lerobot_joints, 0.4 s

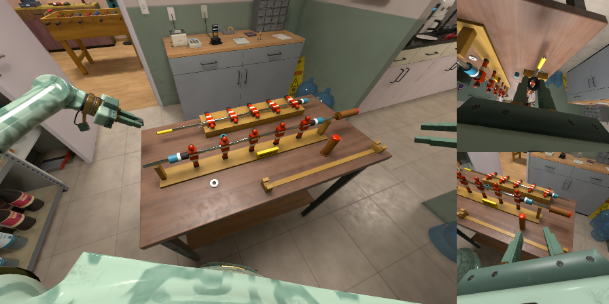R joints 24 67 3 75 139 -87 -55, 514 -507 222, 62 60 -51, 78 -56 29, 42. L joints 58 66 -49 75 137 -83 -44, 542 405 148, 34 -61 -72, 89 45 4, 20. Torso joints 370. Base. Head 7 50. Camera 131 9 522, 63 8 -77, 12 -99 0
{"right_j1.pos": 24.1, "right_j2.pos": 67.3, "right_j3.pos": 3.2, "right_j4.pos": 74.8, "right_j5.pos": 138.6, "right_j6.pos": -87.0, "right_j7.pos": -54.8, "right_grip.pos": 38, "left_j1.pos": 58.0, "left_j2.pos": 66.1, "left_j3.pos": -48.7, "left_j4.pos": 74.6, "left_j5.pos": 137.2, "left_j6.pos": -83.0, "left_j7.pos": -44.0, "left_grip.pos": 18, "t1.pos": 369.9, "forward.pos": 0.0, "left.pos": 0.0, "turn_left.pos": 0.0, "pan.pos": 6.9, "tilt.pos": 50.4}

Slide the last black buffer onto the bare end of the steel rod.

{"right_j1.pos": 24.1, "right_j2.pos": 67.3, "right_j3.pos": 3.3, "right_j4.pos": 74.8, "right_j5.pos": 138.7, "right_j6.pos": -87.0, "right_j7.pos": -54.8, "right_grip.pos": 38, "left_j1.pos": 46.3, "left_j2.pos": 58.5, "left_j3.pos": -39.4, "left_j4.pos": 61.8, "left_j5.pos": 143.1, "left_j6.pos": -74.6, "left_j7.pos": -74.2, "left_grip.pos": 15, "t1.pos": 369.9, "forward.pos": 0.0, "left.pos": 0.2, "turn_left.pos": 0.0, "pan.pos": 7.0, "tilt.pos": 50.4}
